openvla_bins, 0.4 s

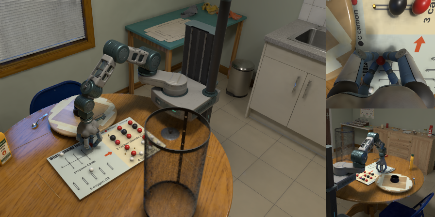R -378 185 1546, -5 79 61, -4 60 -80, 23, tips 0 -20 158, 21 0 158, 0 22 158, -21 0 158. Base. Camera 1135, 5 -80 -60

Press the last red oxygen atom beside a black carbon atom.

132 110 118 128 128 128 9 128 138 122 114 128 119 128 113 118 143 128 119 128 128 128
